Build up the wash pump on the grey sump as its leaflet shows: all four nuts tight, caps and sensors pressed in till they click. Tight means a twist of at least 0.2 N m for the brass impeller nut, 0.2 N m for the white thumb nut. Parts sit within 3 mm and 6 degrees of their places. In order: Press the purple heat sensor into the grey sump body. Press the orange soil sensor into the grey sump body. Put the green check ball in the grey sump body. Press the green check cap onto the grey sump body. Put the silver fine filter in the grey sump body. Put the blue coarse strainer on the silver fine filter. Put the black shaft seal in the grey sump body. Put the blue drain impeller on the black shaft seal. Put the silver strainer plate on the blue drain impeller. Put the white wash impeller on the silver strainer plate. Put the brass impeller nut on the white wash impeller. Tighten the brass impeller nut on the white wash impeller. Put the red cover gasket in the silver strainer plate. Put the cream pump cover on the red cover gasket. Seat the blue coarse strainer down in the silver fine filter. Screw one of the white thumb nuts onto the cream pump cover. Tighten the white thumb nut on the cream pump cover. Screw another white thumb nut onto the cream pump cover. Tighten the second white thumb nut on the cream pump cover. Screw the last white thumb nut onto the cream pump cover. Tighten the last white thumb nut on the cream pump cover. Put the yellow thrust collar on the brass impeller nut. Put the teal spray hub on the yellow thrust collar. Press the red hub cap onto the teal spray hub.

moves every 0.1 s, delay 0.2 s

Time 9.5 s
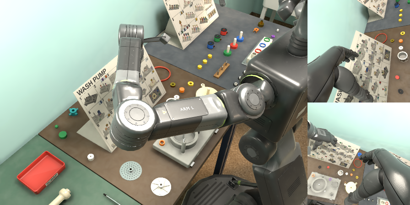C547 R543627477499597474431518570096t515488623i521606624m504606625r487607622l472604602e611605527 L489687472500600500507500400096t515512623i521394624m504394625r487393622l472396602e491647371

R504504477467505498500e510507515
R505499475463508496500e512509517
R505493475459511494500e513509517
R504486477457513492500e514510517
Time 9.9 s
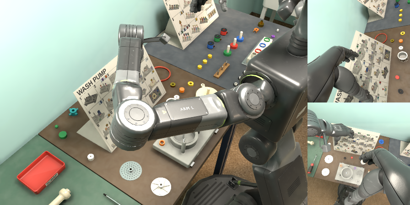C547 R544628466499576435436550559096t515488623i521606624m504606625r487607622l472604602e616607533 L489687472500600500507500400096t515512623i521394624m504394625r487393622l472396602e491647371

R502478481453516489500e516511518
R500471488450519486500e517512519
R495464498448521483500e518513519
R490461510446523481500e519515519
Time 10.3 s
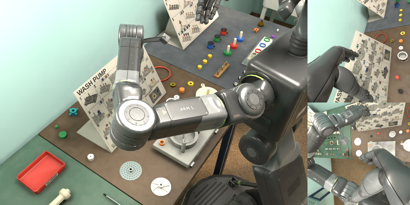C547 R544618456488523403457586526096t515488623i521606624m504606625r487607622l472604602e622612540 L489687472500600500507500400096t515512623i521394624m504394625r487393622l472396602e491647371

R484460524444525478500e520516518
R479464539442527474500e521516517
R475472554442527472500e522517516
R472482568441528470500e522518515
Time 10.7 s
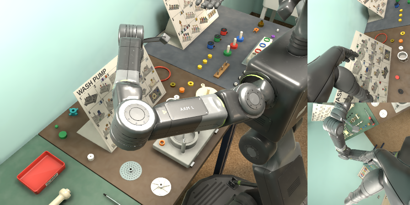C547 R536601465452460422484592463096t515488623i521606624m504606625r487607622l472604602e630617547 L489687472500600500507500400096t515512623i521394624m504394625r487393622l472396602e491647371

R473497579440528469500e523518514
R476513587440529468500
R483531589442529468500
R491547587443528469500
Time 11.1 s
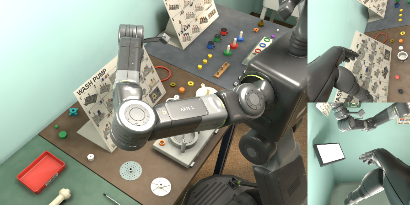C547 R523598499412453492488539409096t515488623i521606624m504606625r487607622l472604602e640624553 L489687472500600500507500400096t515512623i521394624m504394625r487393622l472396602e491647371

R500561581445528469500e523518509
R510572574446528469500e523517507
R520577561450527470500e522516506
R528580549452527471500e521516505
